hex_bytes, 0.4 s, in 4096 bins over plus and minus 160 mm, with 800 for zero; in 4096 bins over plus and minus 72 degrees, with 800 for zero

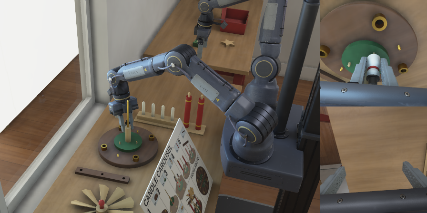R 234 860 1701, 0 100 0, -29 0 -96, 110. L -91 1039 1325, 18 94 -28, 85 0 53, 26. Base. Camera 1873, 2 57 82, 100 -4 0

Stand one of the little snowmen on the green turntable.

80080080080080080000081980C82D800800800FEC800800800
